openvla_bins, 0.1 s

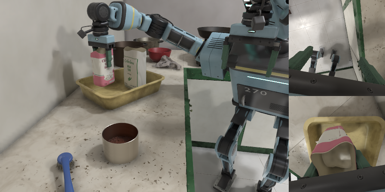R -180 -144 902, 0 91 42, -83 -24 51, 59. L 294 -80 600, 0 91 42, -81 -25 53, 110. Camera 439, 0 -91 -42

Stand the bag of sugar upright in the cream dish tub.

119 128 144 128 136 132 127 128 128 128 128 128 128 255
